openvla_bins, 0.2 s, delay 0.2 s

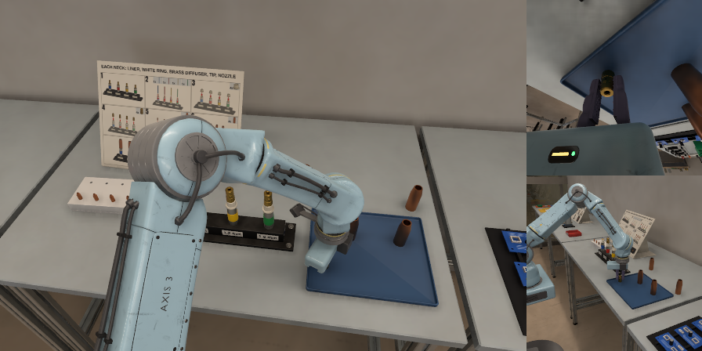R 141 180 792, 3 71 70, 53 -60 59, 18. Base. Camera 717, -3 -71 -70

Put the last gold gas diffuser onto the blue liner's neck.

127 122 123 128 124 124 0 128 128 128
